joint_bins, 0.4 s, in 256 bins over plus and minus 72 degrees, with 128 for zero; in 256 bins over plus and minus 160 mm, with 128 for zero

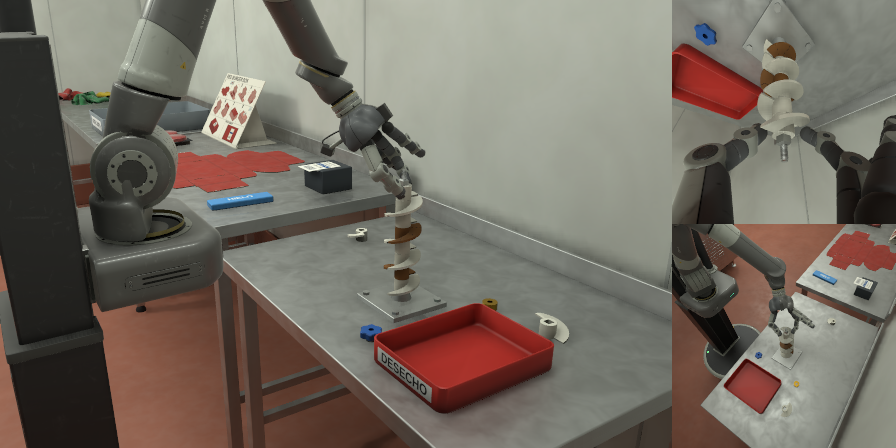R joints 19 17 42 123 -80 55 14, 584 35 270, 43 -38 -82, 74 67 8, 44, tips 0 -35 176, 30 125 157, 0 33 178, -30 125 157. Torso joints 741. Camera -141 -956 610, 47 82 -33, 86 -50 -1

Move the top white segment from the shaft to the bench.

128 128 128 128 127 128 128 74 128 128 128 128 128 128 128 128 128 128 128 128 128
